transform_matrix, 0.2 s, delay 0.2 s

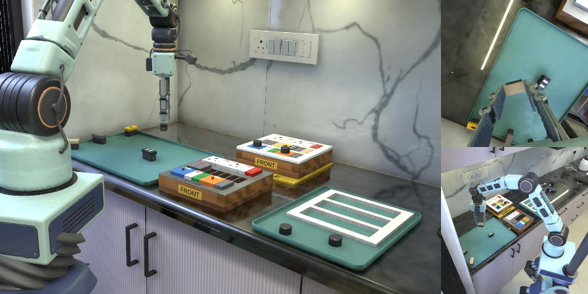R 585 -75 119, 0 0 -100, -98 -21 0, 43. Base. Camera -719 -489 421, 94 18 -28, 19 -98 3
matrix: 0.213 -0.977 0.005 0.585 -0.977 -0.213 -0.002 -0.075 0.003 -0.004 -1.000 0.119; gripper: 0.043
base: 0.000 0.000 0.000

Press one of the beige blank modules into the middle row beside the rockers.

matrix: -0.056 -0.998 -0.004 0.496 -0.998 0.056 0.001 -0.146 -0.001 0.004 -1.000 0.121; gripper: 0.033
